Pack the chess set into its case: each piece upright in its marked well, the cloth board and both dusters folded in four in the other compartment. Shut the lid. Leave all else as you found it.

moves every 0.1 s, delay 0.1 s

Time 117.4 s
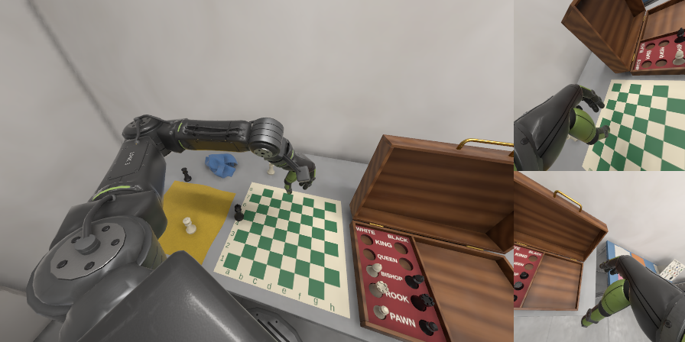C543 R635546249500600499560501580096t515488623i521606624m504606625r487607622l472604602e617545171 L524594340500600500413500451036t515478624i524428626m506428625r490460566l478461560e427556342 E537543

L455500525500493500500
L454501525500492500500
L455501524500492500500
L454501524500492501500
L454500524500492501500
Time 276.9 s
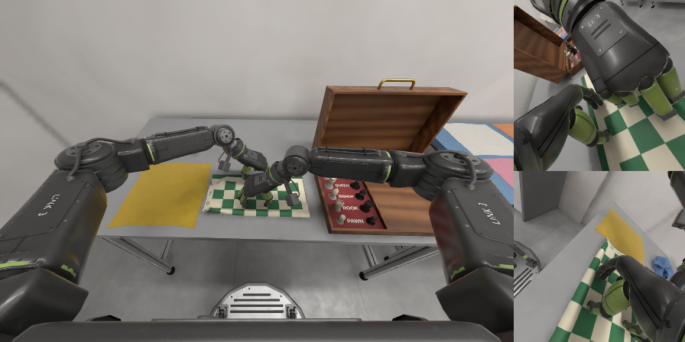C549 R498627325500600500400500501051t515513624i524580625m506580625r490540566l479539560e592565305 L498627353500600500400500501051t515486624i524420626m506420626r490460566l479461559e416564311 E500549

R500502499 L500502500
R500502499 L500502499m500499500
hold
hold
Rt500505500i500498500m500498500 Lt501496500i500502500m500501500
Rt501511499i499495500m500495499r500500498l500500498 Lt501491499i500504499m500504499r500499498l500499499
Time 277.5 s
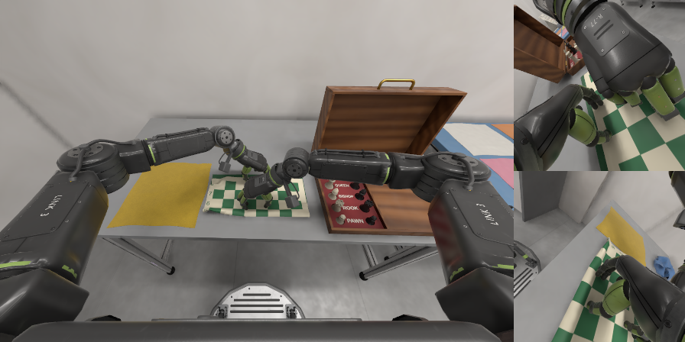C549 R498628325499600500400499501051t515513624i524580625m506580625r490540566l479539560e592565305 L498628353501600500400501501051t515486624i524420625m506420625r490460566l479461559e416564311 E500549

Rt501518497i499492499m500492498r500500497 Lt501486498i499507499m500507499r500500497l501500497
Rt501514498i499492499m500493499l501500497 Lr500500497l501500497
Rt501509499i500494500m500494500r500500497 Lt500491499i500507500m500506500r500500497l501499497
Rt500501500r500500497l501501498 Lt500497500i500504500r500500497l501499498
Rm500499500r500500498l500500499 Li500503500m500503500r500500497l500500498
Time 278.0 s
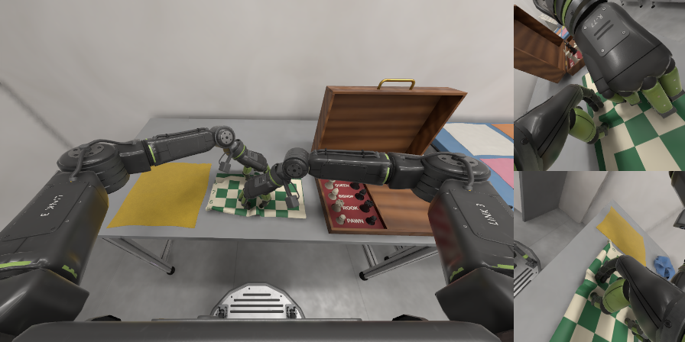C549 R497628325499600500400499501024t516531622i523571625m506570624r490540562l479540556e592565305 L498628353501600500400501501027t516471623i523429625m506429624r490460562l479460556e416564311 E500549

R500500499t499494501i500501500m500502500r500500501l500500501 Li500502500r500500497l500500498
Rt499491502i501503500m500504501l500499503 Lt500502501r500499498
Rt499491502i501504501r500500502l500499504 Lt500503501l500499500
Rt500493501r500500502l500500502 Li500500501m500500501r500499501l500500501
Rt500494501i500503501m500502501r500500502l500500501 Lr500500502l500500502
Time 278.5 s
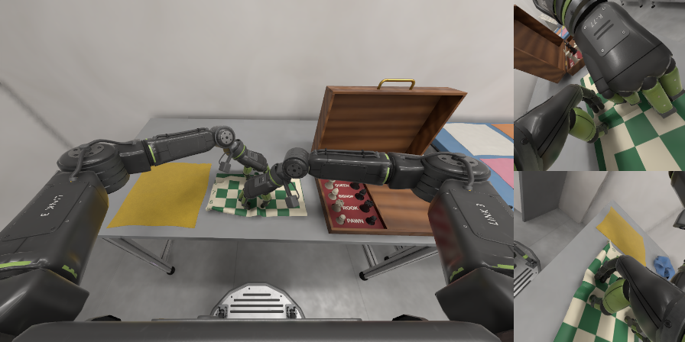C549 R497628325499600500400499501035t515523624i524573625m506573625r491540563l479539559e592565305 L498628353501600500400501501027t515473624i523430625m506431624r490459559l479460554e416564311 E500549

Rt500499500i500499500m500499500r500500502 Lt500502500
Rt500501500 Lt500503500i500499500m500499500r500500502l501501502
Rt500504500i500498500 Lt500502501i501500500r500500502l501502503
Rt501510498i500495499m500496499r499501499l500500499
Rt501516496i499492498m500493498r500500497l501500497 Lr500500504l500500503
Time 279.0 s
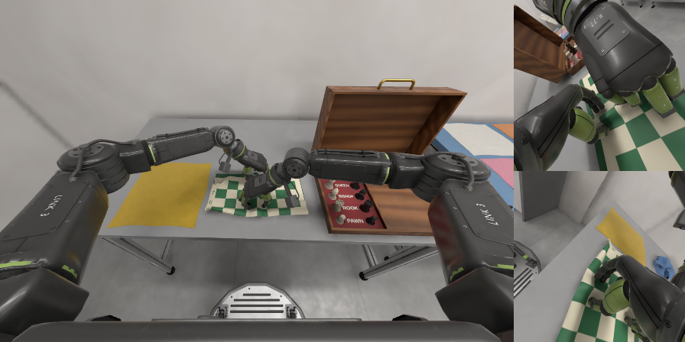C549 R497628325499600500400499501035t515522624i524572626m506572625r491540565l479539559e592565305 L498628353501600500400501501030t515476624i524430625m506430625r491459562l479461557e416564311 E500549

Rt501516496i499491498m500493498r500500497 Lt500495499i500502500m500503500r500500502l500499501
Rt501511498i499493499m500495499r500500497l501501497 Lt500490498i499505499m500506499r499500499l500499499
Rm500496499r500500497 Lt501484496i499508499m500508498r499500497l501500497
Rt500504500i500496500m500496500r500500497l500500498 Lt501486496i499507499m500507498r500500497l501500497
Rt500504499i500496500m500496500r500500497l500500498 Lt501490497i499506499m500506498r500500497
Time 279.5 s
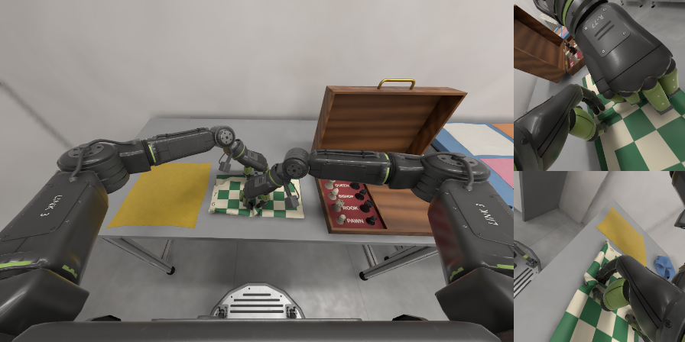C549 R497628325499600500400499501007t516540621i523561624m506563623r490540560l479540555e592565305 L498628353500600500400500501011t516463622i523437624m506437623r490460563l479461557e416564311 E500549

Rt500505499i500496500m500496500l500500498 Li500504499r500500497l500500498
Ri500496499m500496499r500501498l500501498 Lt500496499i500504499m500503499l500500498
Rt500502500m500498500l500501498 Lt500497500m500503500r500499497l500499498
Rt500498501i500499500m500500501r499501499 Lt500498500l500499498
Rt500496502i500500501r499501499l500501499 Lt499501501i500501501m500501501r500499498l500499498
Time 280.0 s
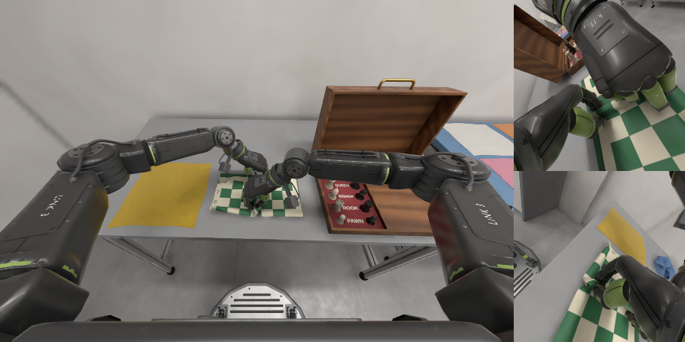C549 R497628325499600500400499501000t516543621i523558624m506558623r491541557l479541552e592565305 L498628353500600500400500501001t517457621i523441623m507441623r490459558l479460553e416564311 E500549

Rt499495502m500501501r499502500l500501500 Lt499503502r500499498
Rt499496502i500501501r500501501l500500501 Lt499504502i500500501m500500501l500499499
Rm500501501r500500502l501499502 Lr500499500l500499500
Rt500498501r500499503l501499503 Lr500500501l500500501
Rr500499503 Lt500502500r500500502l501501502
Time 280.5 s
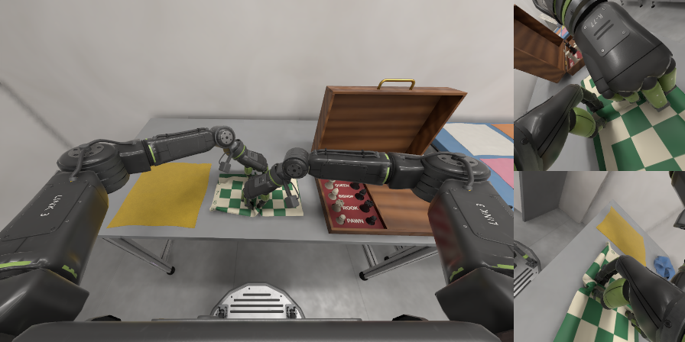C549 R497628325499600500400499501006t515538623i523558625m506560624r490542558l479541553e592565305 L498628353500600500400500501005t516461623i523442624m507442624r490458557l478459552e416564311 E500549

Rr500499503l500499502 Lt500502501r500501503l501501503
Rt500498500l500499502 Lt500503501i501499501m500499501r500501503
R500498499r500500502 L499499499r500501503l500500503
Rt500498501r500500502l501500502 Lr500500503
L500499499l500501502
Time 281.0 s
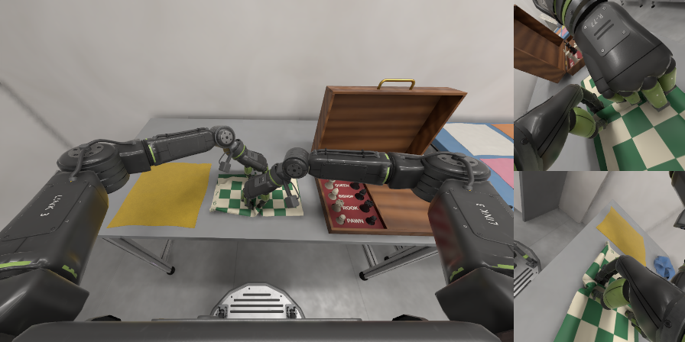C549 R498628325500600500400500501008t515536623i523558625m506560625r490541562l478539556e592565305 L498628353500600500400500501008t516464624i524441625m507441625r490459561l479460556e416564311 E500549

Ri501500500 Lr500500502
Rr500500501l500500501
Ll500500501
Lr500500501
Rt500499500r500500501 Lt500501500i500499500l501500501
Rt500503499r500499502l500500501 Lt500499500i500501500m500501500r500501502l501500502
Rt501510497i499496499m500497499r500500499l501500500 Lt501490497i499505498m499505498r499500500l501500500
Rt502517494i498493497m499493497r500500497l500500497 Lt502482494i498509497m499509496r500500497l500500497
Rt502518493i498491497m499492497l501500497 Lt502481493i498509497m499509496r500500497l500500497
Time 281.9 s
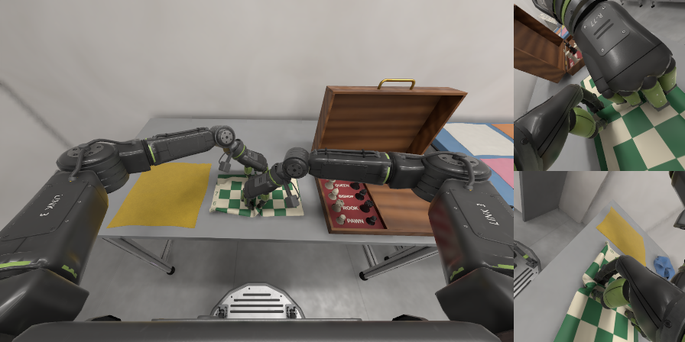C549 R498628325500600500400500501001t516541623i523556625m506558624r490540565l479539558e592565305 L498628353500600500400500501001t516460623i523444624m506444624r490460565l479461559e416564311 E500549

Rt502517492i498491496m500492496r500500497 Lt502482492i499509497m500509496r500500497l501500497
Rt502517492r500500497l501501498 Lt502481492i499511496m500509496r500500497l501499498
Rt502517492i499490496l500500498 Ll501499498
Rm499493497r500500497l500500498 Lt501480491m499509496r500500497l500500498
Rt502517492l500500498 Li497511496m499510496l500500498
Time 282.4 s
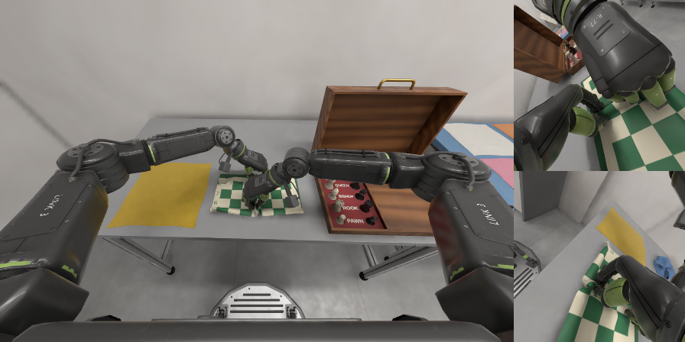C549 R498628325500600500400500501000t516544622i523556624m507556623r490540560l479540554e592565305 L498628353500600500400500501000t517459623i524444625m507445624r490460560l479460554e416564311 E500549

Rm499492497r500501497l500501498 Lr500499498l500500498
Li498512495l500499498
R500498499t502518492l500501499 L500499500t501479491r499499499
R500495499r500501499l500501499 L500496500r499499499l500499499
R500492499i498490496 L500492499m499510495
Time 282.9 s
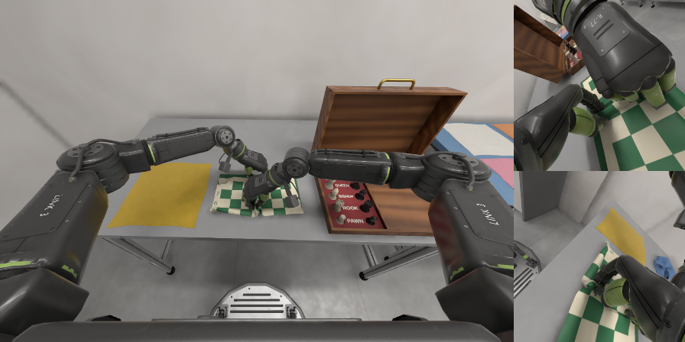C549 R498627325500600500400500501000t516544622i524556624m506555624r490541557l478541552e592565305 L498627353500600500400500501000t517459623i524444625m506446624r490459557l479459551e416564311 E500549

R500489499r499501499 L499488499r500499499l500499500e500490502
R499486498r499502499 L500486499r500499499e499490501
R499485498 L500486499r500499499
R500486498 L500486499
R500486499 L500486500
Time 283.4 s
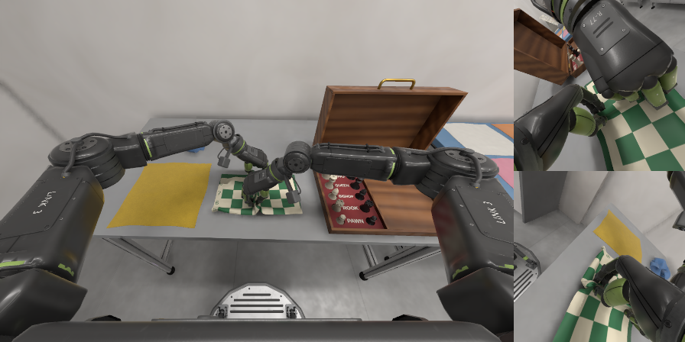C549 R497621325500600500400500501000t516544622i524556624m506555624r490543556l478542551e593561305 L498621353500600500400500501000t517459623i524444625m506446624r490457556l478458551e415559311 E500549

R500486499 L500486500
R500486498 L499485500
R500487498 L499486500
R499489498 L500489499
R499493498 L500493499
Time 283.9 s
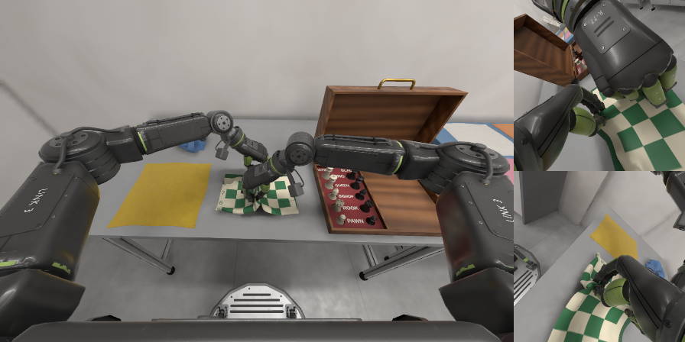C549 R498614325500600500400500501000t516544622i524556624m506555624r490543556l478542551e593558305 L498615353500600500400500501000t517459623i524444625m506446624r490457556l478458551e415556311 E500549

R500496499 L500496500
R500498499
hold
hold
R500496498 L500496499
R500493498 L500493499
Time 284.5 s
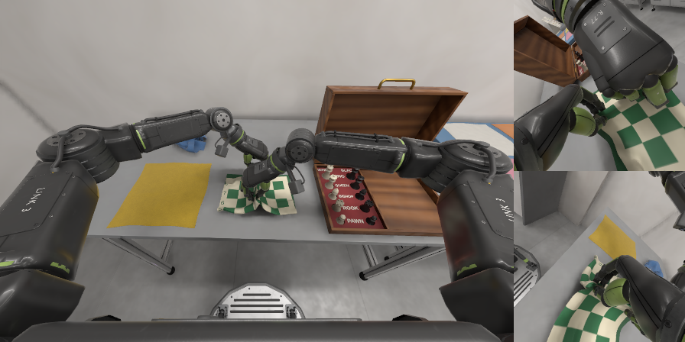C549 R498613325500600500400500501000t516544622i524556624m506555624r490543556l478542551e593558305 L498613353500600500400500501000t517459623i525444625m506446624r490457556l478458551e415556311 E500549

R500490499 L500489500
R500487499e499492501 L500487500
R500486498e499491501 L500486500
R499485498e499492501 L500485500
R499486498m500492496e499492501 L499485500
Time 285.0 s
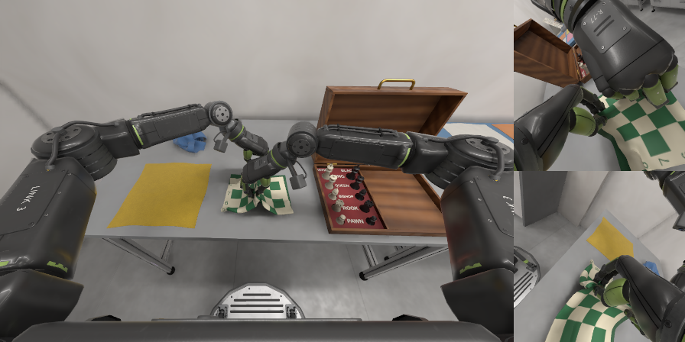C549 R498607325500600500400500501000t516544622i524556624m506555624r490543556l478542551e593554305 L498608353500600500400500501000t517459623i525444625m506446624r490457556l478458551e415553311 E500549

R500485498e501493500 L499485500e501491502
R500485498 L500486500
R500485499 L500484500
R499486498 L500485500
R499486498 L500485500
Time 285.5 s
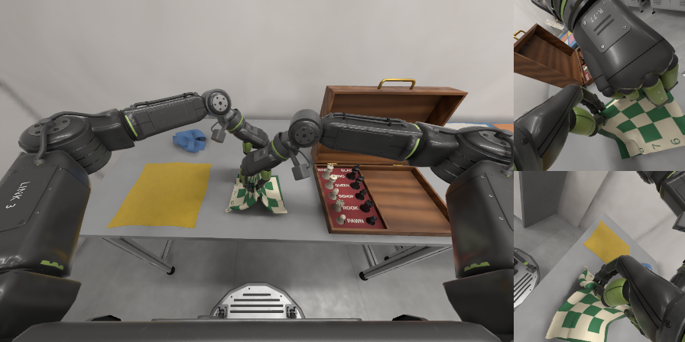C549 R498600325500600500400500501000t516544622i524556624m507555624r490543556l478542551e594550305 L498600353500600500400500501000t517459623i525444625m506447624r490457556l478458551e414549311 E500549

R499488498 L500488500
R500491498 L500492500
R500495498 L500495500
hold
hold
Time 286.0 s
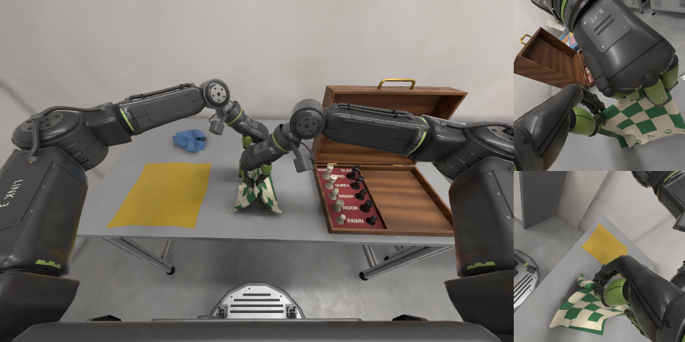C549 R498596325500600500400500501000t516544622i524556624m507555624r490543556l478542551e593549305 L498596353500600500400500501000t517459623i525444625m506447624r490457556l478458551e414547311 E500549

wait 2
R499498498 L500498500
R499494498 L500494500
R500489498 L500489500
R500483498 L500483500
R500479498 L500479500
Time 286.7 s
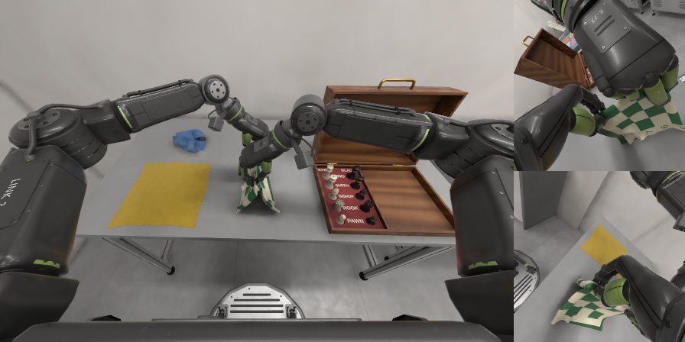C549 R498592325500600500400500501000t516544622i524556624m507555624r490543556l478542551e593547305 L498592353500600500400500501000t517459623i525444625m506447624r490457556l478458551e415545311 E500549

R499477498 L500477500e503486500
R499476498 L500476500
R499476498 L500476500
R500476498e499487499 L500476500
R500476498e498486499 L500476500
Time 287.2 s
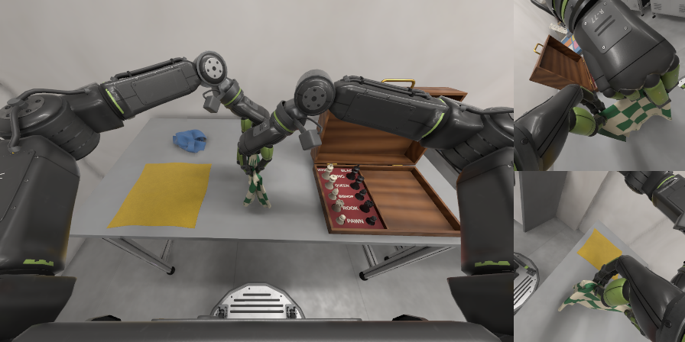C549 R498580325500600500400500501000t516544622i524556624m507555624r490543556l478542551e593541305 L498580353500600500400500501000t517459623i525444625m506447624r490457556l478458551e416539310 E500549

R500476498 L500476500
R499476498 L500476500
R499476498 L500476500
R499476498 L499477500
R500476498 L500476500
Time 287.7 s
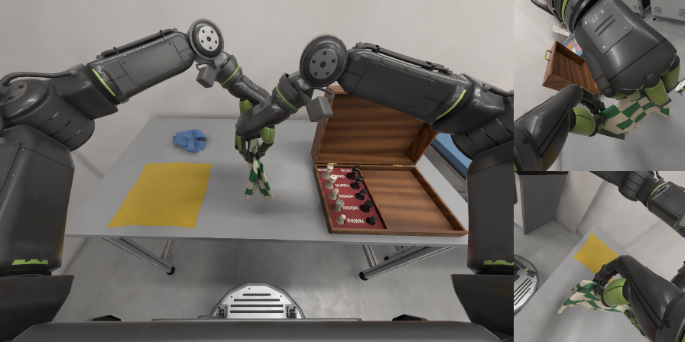C549 R498568325500600500400500501000t516544622i524556624m507555624r490543556l478542551e591535305 L498568353500600500400500501000t517459623i525444625m506447624r490457556l478458551e417534310 E500549

R500475498 L500476500e507486499
R500476498 L500477500
R499481497 L500481500
R499486498e498492499 L500486500
R499492498 L500492500
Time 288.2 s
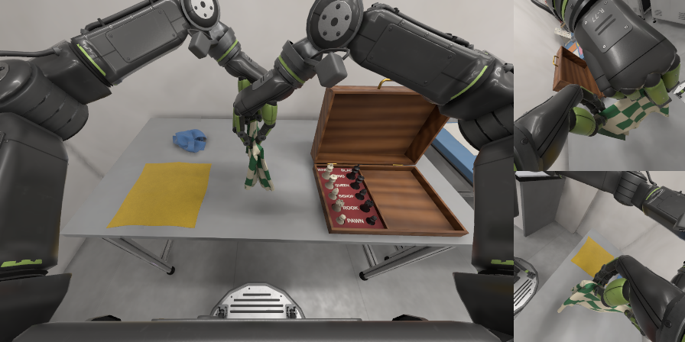C549 R498558325500600500400500501000t516544622i524556624m507555624r490543556l478542551e590530305 L498558353500600500400500501000t517459623i525444625m506447624r490457556l478458551e419528309 E500549

hold
hold
R500499498
hold
hold
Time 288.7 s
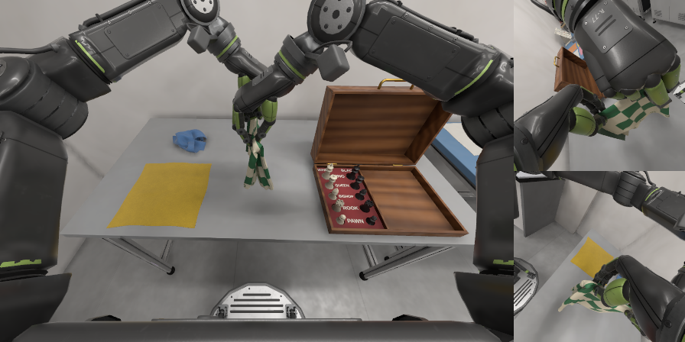C549 R498557325500600500400500501000t516544622i524556624m507555624r490543556l478542551e589530304 L498557353500600500400500501000t517459623i525444625m506447624r490457556l478458551e420528309 E500549

hold
B500497500
B500491500
B500483500
R503499498 B500476500
